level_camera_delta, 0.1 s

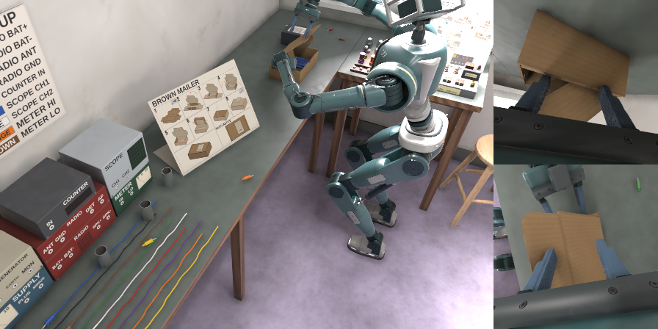R 237 859 1786, -37 88 -29, -86 -22 46, 58. L 182 1000 1720, 18 62 77, -98 4 20, 70. Base. Camera 1083, 0 69 72, 100 0 0

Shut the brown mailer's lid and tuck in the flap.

R511520495500500499501 L501504500499500499499 B500500500
